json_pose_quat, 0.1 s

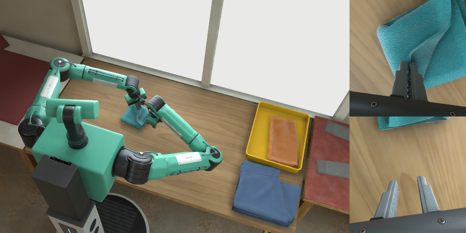R 486 -170 99, 14 6 -99, 98 -14 13, 29. L 587 -25 60, 10 -11 -99, -70 70 -15, 3. Base. Camera -609 -608 1780, 56 17 -81, 33 -94 3
{"right": {"position": [0.486, -0.170, 0.099], "rotation": [0.022, 0.752, 0.655, 0.072], "gripper": 0.029}, "left": {"position": [0.587, -0.025, 0.060], "rotation": [0.027, -0.379, 0.922, -0.069], "gripper": 0.003}, "base": [0.000, 0.000, 0.000]}

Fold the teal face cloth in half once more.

{"left": {"position": [0.587, -0.024, 0.062], "rotation": [0.029, -0.379, 0.922, -0.071], "gripper": 0.000}}
